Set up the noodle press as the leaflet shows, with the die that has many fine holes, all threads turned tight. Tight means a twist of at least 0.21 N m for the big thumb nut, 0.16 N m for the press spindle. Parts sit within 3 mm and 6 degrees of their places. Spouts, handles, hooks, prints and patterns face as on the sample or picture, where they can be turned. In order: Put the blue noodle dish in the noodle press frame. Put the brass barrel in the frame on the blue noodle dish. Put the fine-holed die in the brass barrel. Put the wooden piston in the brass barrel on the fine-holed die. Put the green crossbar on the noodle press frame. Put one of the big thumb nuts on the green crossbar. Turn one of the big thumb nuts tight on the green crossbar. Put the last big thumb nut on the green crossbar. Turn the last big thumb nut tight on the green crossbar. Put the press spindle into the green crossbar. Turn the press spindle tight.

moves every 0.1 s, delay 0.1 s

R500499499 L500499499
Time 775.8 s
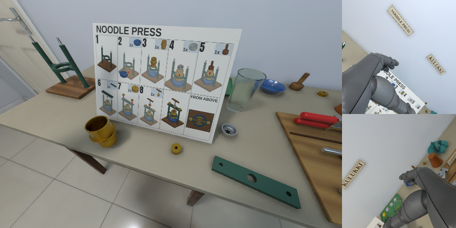C545 R577479268456522587590515542096t515488623i521606624m504606625r487607622l472604602e616510166 L434473304597512523525490404096t515512623i521394624m504394625r487393622l472396602e383543262

R500498498 L500497498
R500494497e502495499 L500493496e498494495
R501488495501500500500e503490498 L501487495501500500500e496488490
R501483495e504482496 L500482494e495483487
R500480496501500500500e503476495 L500480496e496480486
R500477497e502470495 L500476498e498476486
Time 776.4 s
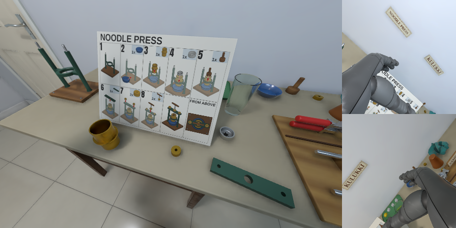C544 R577480270456521587590515542096t515488623i521606624m504606625r487607622l472604602e617512168 L434473306597512523525490404096t515512623i521394624m504394625r487393622l472396602e382543262

R500474498e502468494 L500473499500500500500e499473487
R501472499e501467494 L501471499e500471488
R500473499e500467494 L501472499e500472488
R500476499e500469494 L501476499e499475488
R500477499e500470494 L500477499e499477489
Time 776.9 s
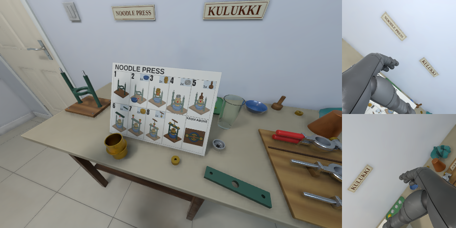C539 R577484280456521587590515542096t515488623i521606624m504606625r487607622l472604602e617513176 L434477316597511523524491403096t515512623i521394624m504394625r487393622l472396602e382546266

R501479500e501472494 L500479499e500479490
R501479500e501472494 L500478500e500478491
R501479500e501472495 L500479501e500478490
R500478500e500471495 L500478501e500477491
R500478500e500471495 L500478500e500477491
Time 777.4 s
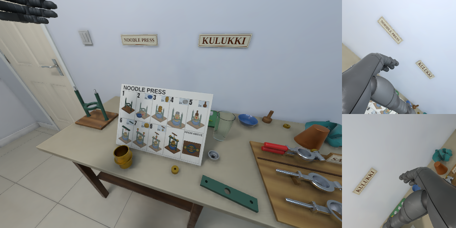C534 R577489289456521587590515542096t515488623i521606624m504606625r487607622l472604602e618514183 L434481325597511523524491403096t515512623i521394624m504394625r487393622l472396602e382550271

R500478501e500471495 L501478500e500477492
R501480501e500472496 L501480501e500478492
R501478501e500471496 L501478502e501477493
R501476501e499470496 L500476502e501474493
R500477501e499471497 L500477501e501476493
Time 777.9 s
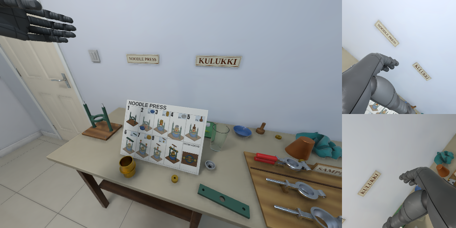C531 R577492297456521587590515542096t515488623i521606624m504606625r487607622l472604602e618513189 L435485334597511523524491403096t515512623i521394624m504394625r487393622l472396602e383552275

R500478501e500472498 L500479501e500477493
R500478502e500472498 L501478501e501476494
R501477502e500472498 L501477502e501475495
R501477502e499472498 L501477502e501475495
R501477501e499473498 L501478502e501476495
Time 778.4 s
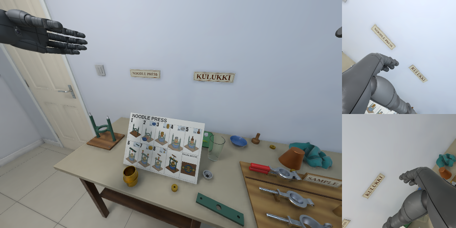C528 R577495305456521587590515542096t515488623i521606624m504606625r487607622l472604602e618513195 L435487341597511523524491403096t515512623i521394624m504394625r487393622l472396602e383554279

R500478502e500474499 L500479502e501477495
R500479502e500474499 L500479502e500477496
R500478502e500474499 L500478502e500476496
R501478502499500500500e500474499 L501478502e500476496
R501478502e500475500 L501478502e500476497
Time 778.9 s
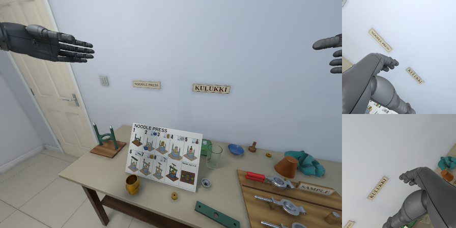C525 R577496310456521587590515542096t515488623i521606624m504606625r487607622l472604602e617512199 L435489347597511523524491403096t515512623i521394624m504394625r487393622l472396602e384555282

R501479502e500476500 L501479502499500500500e500477497
R500480502e501477500 L500480502e500477497
R500481502e502478501 L500481502e499479497
R500483502e503479501 L500483502e498481496
R501486501e503482501 L500487502e497484496
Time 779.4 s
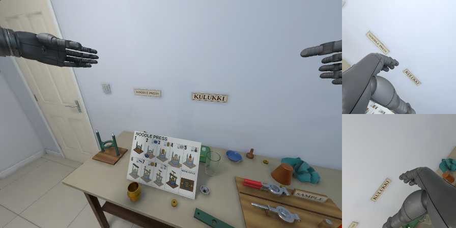C524 R578498314456521587590515542096t515488623i521606624m504606625r487607622l472604602e618512202 L435491350597512523524490403096t515512623i521394624m504394625r487393622l472396602e384555283

R501491501e502489501 L500492501e498490497
Re501496501 L501496501e499495498
Le500498500
hold
hold
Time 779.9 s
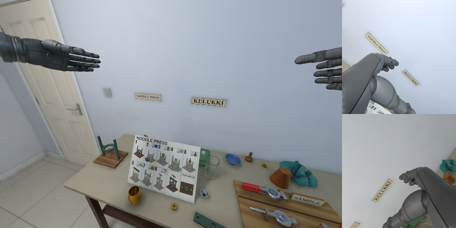C524 R578500315456521587590515542096t515488623i521606624m504606625r487607622l472604602e619513203 L435493352597512523524490404096t515512623i521394624m504394625r487393622l472396602e383556283

L500499500
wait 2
Li501500500r500507501l500501500
Li502500500m501500500r500533498l502518507
Lm502500500r502561474l505549500
Li502500500r502554453l507562474
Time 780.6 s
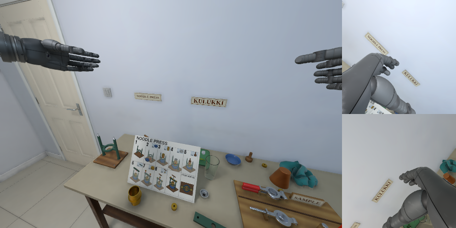C524 R578500315456521587590515542096t515488623i521606624m504606625r487607622l472604602e619513203 L435493351597512523524490404096t515512623i523395624m505394625r487417622l473407607e383556283

Lr504529453l505542454
Lr502506473
Lr500501491l501500481
Lr500500494l501499493
B500499498
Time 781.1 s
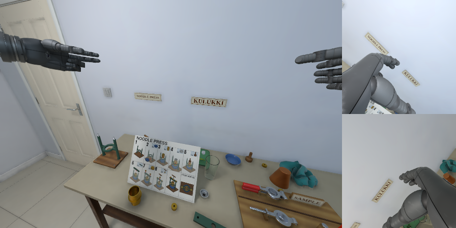C524 R578500315456521587590515542096t515488623i521606624m504606625r487607622l472604602e619513203 L435493351597512523524490404096t515512623i524395624m506394625r490460570l479461562e383556283

Lr500500498 B501498491
Lr500500499 B503495481
B505492470
B507488459
B508485449
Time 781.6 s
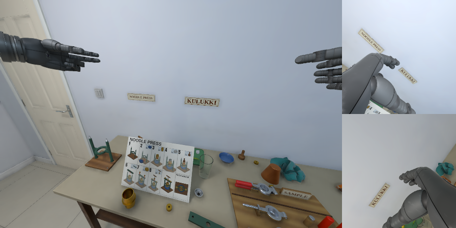C524 R578500315456521587590515542096t515488623i521606624m504606625r487607622l472604602e619513205 L435493351597511523524490404096t515512623i524395624m506394625r490460566l479460560e382556281

B509483440
B510481434
B511479426
B512478421
B512477418
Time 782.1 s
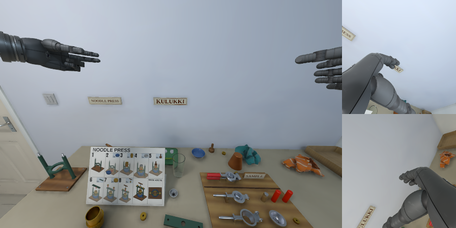C524 R578500315456521587590515542096t515488623i521606624m504606625r487607622l472604602e619513206 L435493351597511523524490404096t515512623i524395624m506394625r490460566l479460560e381556279

B512476416
B512476415
B512476417
B512477420
B511478424
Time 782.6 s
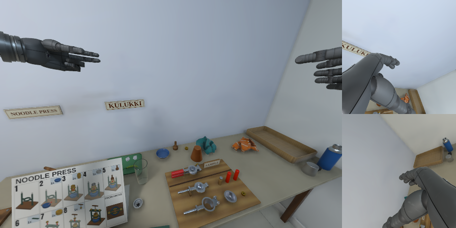C524 R578500315456521587590515542096t515488623i521606624m504606625r487607622l472604602e618513206 L435493351597512523524490404096t515512623i524395624m506394625r490460566l479460560e380556278

B510480429
B509482437
B509485444
B507487454
B506490464
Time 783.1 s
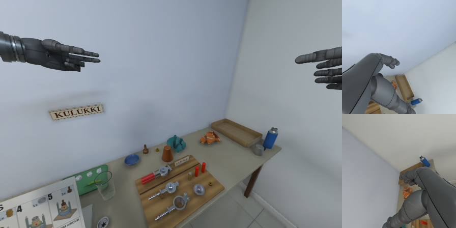C524 R578500315456521587590515542096t515488623i521606624m504606625r487607622l472604602e618513205 L435493351597512523524490404096t515512623i524395624m506394625r490460566l479460560e381556280

B504493475
B503496485
hold
hold
hold
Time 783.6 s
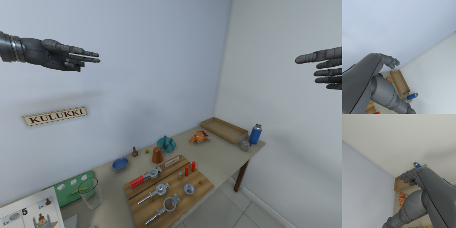C524 R578500315456521587590515542096t515488623i521606624m504606625r487607622l472604602e618513203 L435493351597512523524490404096t515512623i524395624m506394625r490460566l479460560e383556283

hold
hold
R501500501
hold
hold
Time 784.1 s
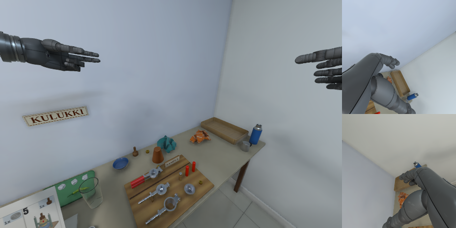C524 R578500315456521587590515542096t515488623i521606624m504606625r487607622l472604602e619513203 L435493351597512523524490404096t515512623i524395624m506394625r490460566l479460560e383556283

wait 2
L501499501500500499500
L503497502500501498500
L506494504500501495500
L510490506500502491500
L513488508500503487500e505502506
L515485509500504484500e506502507
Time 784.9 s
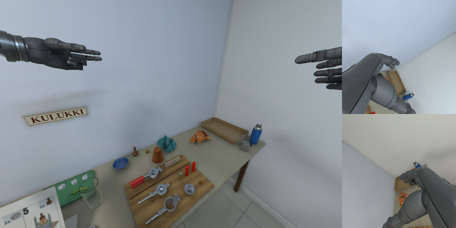C524 R578500315456521587590515542096t515488623i521606624m504606625r487607622l472604602e619513203 L437491352597505522522489403096t515512623i524395624m506394625r490460566l479460560e384557284

L517482510499505481500e507503509
L518479511498506478500e510504511
L518476512497507474500e512505512
L518474513497508471500e514505514
L516474513496509469500e515506514
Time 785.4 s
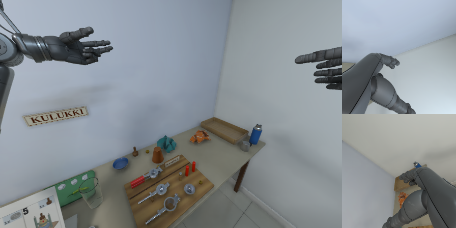C524 R578500315456521587590515542096t515488623i521606624m504606625r487607622l472604602e619513203 L445480357595472513508481402096t515512623i524395624m506394625r490460566l479460560e389558289

L514475514494511466500e517507515
L510475515493512463500e518507515
L507478516492514461500e520508516
L503481518491515459500e522509516
L499486520491517457500e524511516
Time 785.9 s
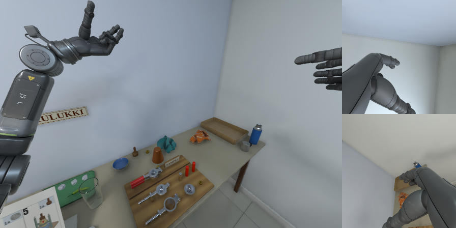C524 R578500315456521587590515542096t515488623i521606624m504606625r487607622l472604602e619513203 L450466363565424502476477406096t515512623i524395624m506394625r490460566l479460560e397561296

L495490522491517456500e525510515
L492500526489518455500e526510515
L490507527489519454500e527512513
L489516528490519453500e529512513
L489527532489519451500e530512512
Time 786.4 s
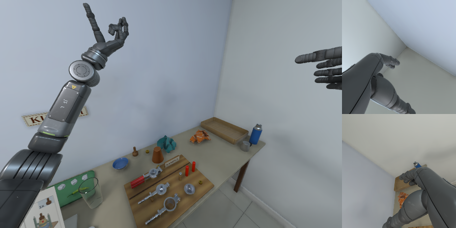C524 R578500315456521587590515541096t515488623i521606624m504606625r487607622l472604602e618513203 L444462375496400508437496422096t515512623i524395624m506394625r490460566l479460560e410566304

L490538533490519450500e529512510
L493554537489520449500e530515509
L497570541488520447500e531518507
L502588543486520444500e530520505
L508601542486518444500e528522502
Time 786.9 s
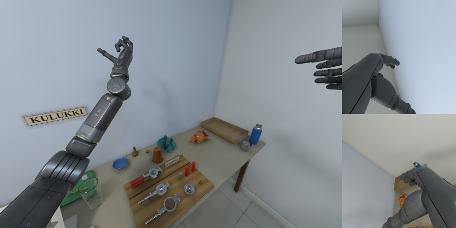C524 R578500315456521587590515542096t515488623i521606624m504606625r487607622l472604602e618513203 L438486394430440538431544443096t515512623i524395624m506394625r490460566l479460560e424573309

L512609537486515446500e525524499
L515610529487511450500e522524498
L517608521488508453500e518523496
L519607514489505456500e516523495
L519599507489501460500e515521494
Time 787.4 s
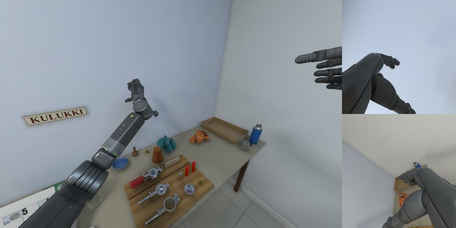C524 R578500315456521587590515542096t515488623i521606624m504606625r487607622l472604602e618513203 L444542412424522561475577441096t515512623i524395624m506394625r490460566l479460560e436585309

L518592500490498464500e514520494
L517583495491496467500e512518494
L516575491491495471500e510516494
L514566489492494475500e509514494
L512557488493493479500e508512494
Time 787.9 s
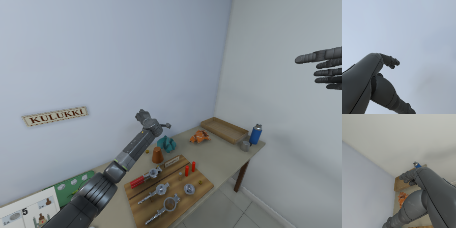C524 R578500315456521587590515542096t515488623i521606624m504606625r487607622l472604602e618513203 L455590412452571552523567430096t515512623i524395624m506394625r490460566l479460560e442595305

L510548488494493482500e507510495
L508539489495493486500e505508496
L506529491496495489500e504506497
L504521493497496493500e503504498
L501511495498498496500
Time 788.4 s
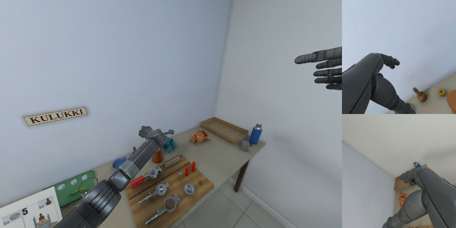C524 R578500315456521587590515542096t515488623i521606624m504606625r487607622l472604602e618513203 L461614406470586540548550428096t515512623i524395624m506394625r490460566l479460560e445600303

L500504497499499498500
hold
L499499500
hold
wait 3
L498498500
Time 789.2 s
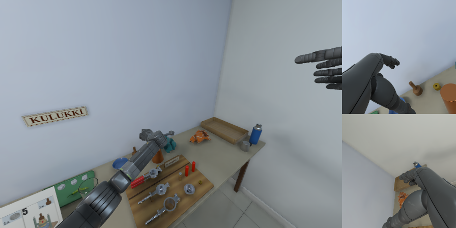C524 R578500315456521587590515542096t515488623i521606624m504606625r487607622l472604602e618513203 L462617405473588538552547428096t515512623i524395624m506394625r490460566l479460560e445601303

hold
hold
L499499499
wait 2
L494503498t500495501i500509501m500506500
L489506496t500489501i500514501m500511500
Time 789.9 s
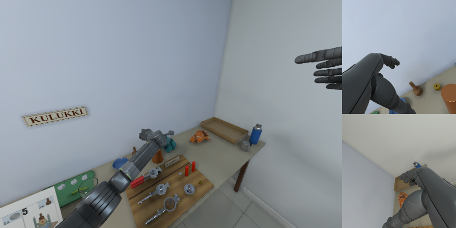C524 R578500315456521587590515542096t515488623i521606624m504606625r487607622l472604602e618513203 L461617405473588538551547428096t515512623i524395624m506394625r490460566l479460560e445601303

L482511494t500489501i500513500m500512500
L478515492t500487500i500511500m500512500
L471520490t500488500i500512500m500512500
L467524488t500488500i500513500m500512500
L463526487t500488500i500512500m500512500
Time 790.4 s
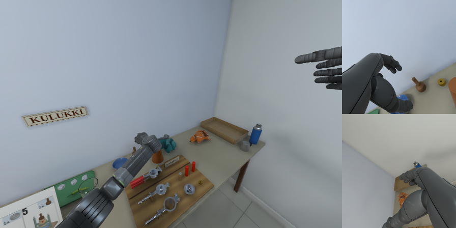C524 R577500315456521587590515542096t515488623i521606624m504606625r487607622l472604602e618513203 L453623402473588538551547428067t515495624i524415625m506411625r490460566l479460560e438607299

L461528486t500489500i500512500m500512500
L460528486t500490500i500512500m500512500
L461528486t500491500i500505500m501512500
L464526488t500490500i500505500m501505500e473509481
L468523489t500497500m500505500
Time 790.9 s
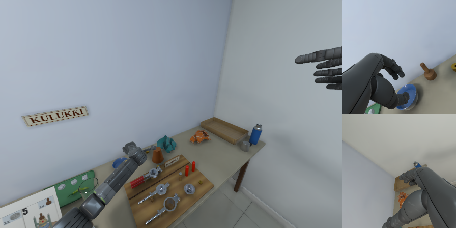C524 R578500315456521587590515542096t515488623i521606624m504606625r487607622l472604602e618513203 L435636395473588538551547428032t515479624i524433625m506431625r490460566l479460560e424615288

L474519491t500496500
L479515492t500497499i499502499m500503499
L485510495t501488497i499506498m500506498r500499498l500500498
L490507497t500499500i500501500m500501500r500499500l500501500
Lt500494499i500502500m500503499r500500499l500500499
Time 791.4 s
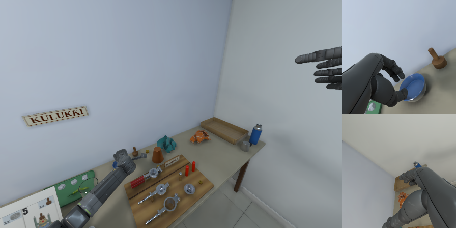C524 R578500315456521587590515542096t515488623i521606624m504606625r487607622l472604602e618513203 L423646391473588538552547428017t515470623i523438625m506437625r490460565l479460559e416618282

Lt499504501i500496501m500497501r500500501l500500501
L500500500l500500501
hold
Lt500502501
hold
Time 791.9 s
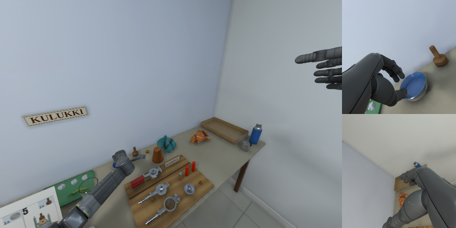C524 R578500315456521587590515542096t515488623i521606624m504606625r487607622l472604602e618513203 L421647390473588538552547428020t515471624i523435625m506436625r490460566l479461560e415618281

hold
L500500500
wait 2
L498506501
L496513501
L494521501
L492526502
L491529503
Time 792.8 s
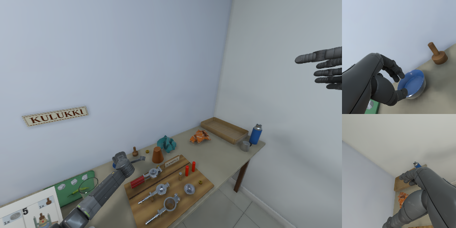C524 R578500315456521587590515542096t515488623i521606624m504606625r487607622l472604602e618513203 L420651391473588538552547428020t515471625i523435625m506436625r490460566l479461560e416619281

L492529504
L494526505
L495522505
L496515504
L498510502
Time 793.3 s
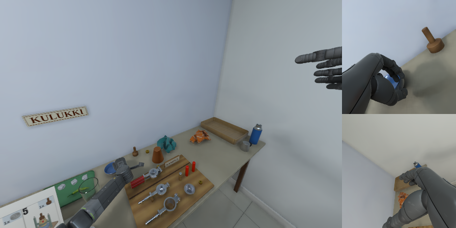C524 R578500315456521587590515542096t515488623i521606624m504606625r487607622l472604602e618513203 L417665393473588538551547428020t515471625i523435625m506436625r490460566l479461560e420620282

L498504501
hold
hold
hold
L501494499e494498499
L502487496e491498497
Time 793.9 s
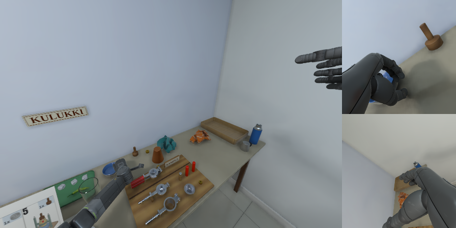C524 R578500315456521587590515542096t515488623i521606624m504606625r487607622l472604602e618513203 L416667393473588538552547428020t515471625i523435625m506436625r490460566l479461560e421620282

L501479493500499500500
L500475488500497500500
L493476482500493500500
L487479478500489500500
L484486479500488500500
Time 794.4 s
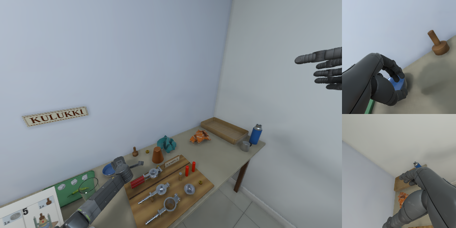C524 R578500315456521587590515542096t515488623i521606624m504606625r487607622l472604602e618513203 L416658389471588537555547431020t515471625i523435625m506436625r490460566l479461560e416620279

L487490483500490500500
L491495488499492500500
L494497493499495500500
L497498497
L498499499500499500500
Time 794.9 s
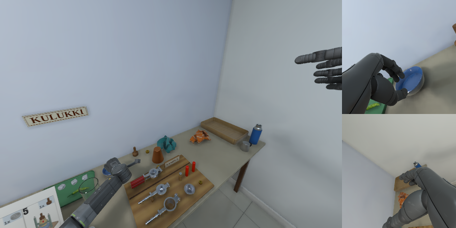C524 R578500315456521587590515542096t515488623i521606624m504606625r487607622l472604602e618513203 L410654381466588532565547440020t515471625i523435625m506436625r490460566l479461560e414622276

hold
hold
hold
L498505502
L497512503
L495520505
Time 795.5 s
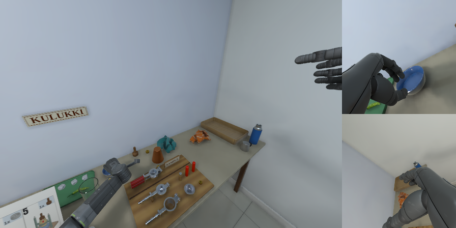C524 R578500315456521587590515542096t515488623i521606624m504606625r487607622l472604602e618513203 L409655381465588531565547440020t515471625i523435625m506436625r490460566l479461560e414622276

L494524506
L493524506
L494521505
L496515503
L498510502
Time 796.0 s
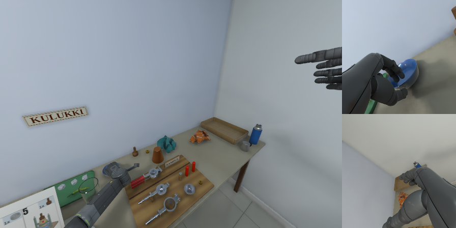C524 R578500315456521587590515542096t515488623i521606624m504606625r487607622l472604602e618513203 L407666383465588531565547440020t515471625i523435625m506436625r490460566l479461560e417622277

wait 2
L499500500
L499500500
hold
Lt500494500i500505500m500505500
hold
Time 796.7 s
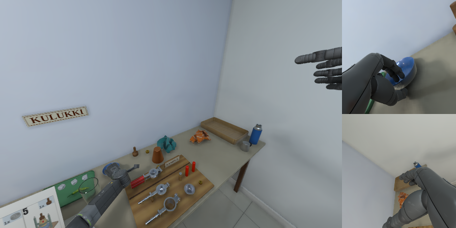C524 R578500315456521587590515542096t515488623i521606624m504606625r487607622l472604602e618513203 L406667383465588532565547440020t515471625i523436625m506436625r490460566l479461560e418622278

Lt500494500i500505500m500505500
Lt500495500i500505500m500505500
Lt500495500i500505500m500505500
Lt500495500i500505500m500505500
Lt500495500i500500499m500501500
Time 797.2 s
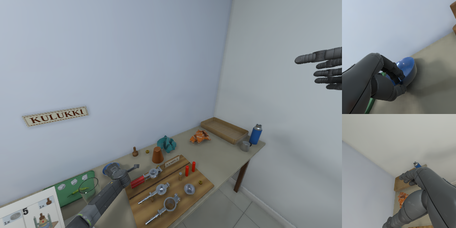C524 R578500315456521587590515542096t515488623i521606624m504606625r487607622l472604602e618513203 L406667383465588532565547440003t515462625i524443626m506444626r490460566l479461560e418622278

Lt500497499i500502499m500502499
Lt501493497i499504498m500504498r500500498l500500498
Lt501491496i499507498m499506497r500500497l501500497
Li499506498
Lt501490497r500500497l501499497
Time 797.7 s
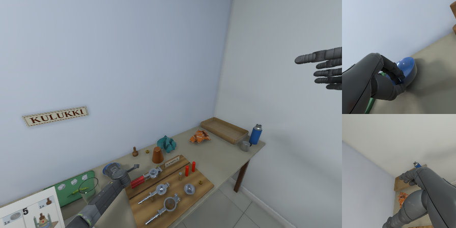C524 R578500315456521587590515542096t515488623i521606624m504606625r487607622l472604602e618513203 L406667383465588531565547440000t515460624i524445625m506445625r490460564l479461557e418622278

Lr500500497
Ll500500498
Lm500505498r500500497l500500498
L499499500
L500495500502500502500r500499497l500499498e496498500
L500490500503500504500
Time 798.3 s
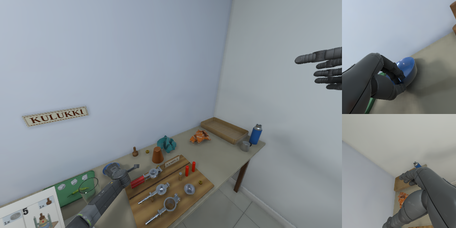C524 R578500315456521587590515542096t515488623i521606624m504606625r487607622l472604602e618513203 L406667383465588531565547440000t515460624i524445625m506445625r490460559l479460554e418622278

L500482500505500505500
L501476499506500506500r499499498l500499498
L501467499506500506500
L501459499505500506500
L499451500504500504500
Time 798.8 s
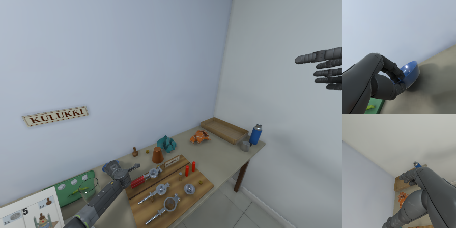C524 R578500315456521587590515542096t515488623i521606624m504606625r487607622l472604602e618513203 L407658383458582538561557444000t515460624i524444625m506445626r490458556l478458551e415622277

L500448500
L500446501501500501500e487488506
L500448500e488487508
L500448500e491486509
L500448500e494486510
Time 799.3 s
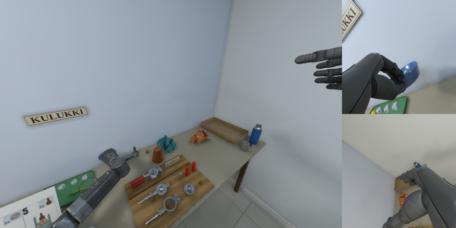C524 R578500315456521587590515542096t515488623i521606624m504606625r487607622l472604602e618513203 L407633383455579541558561447000t515460624i524444625m506445626r490458556l478458551e409617278

L500447501e495485512
L499448500e496485513
L500452500e497485513
L500457500
L500466500
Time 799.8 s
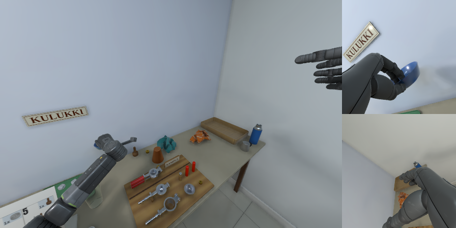C524 R578500315456521587590515542096t515488623i521606624m504606625r487607622l472604602e618513203 L407608383455579541558561446000t515460624i524444625m506445626r490458556l478458551e407610284

L499473500
L500485500
hold
L500499500
Lm500507496r500499500
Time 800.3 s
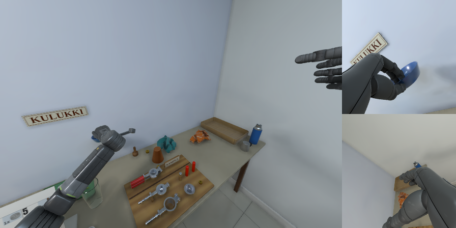C524 R578500315456521587590515542096t515488623i521606624m504606625r487607622l472604602e618513203 L407597383455579541559561446000t515460624i524444625m506445626r490458556l478458551e407606287

hold
B499502501
B497507506
B493515512
L497500499 B488523519
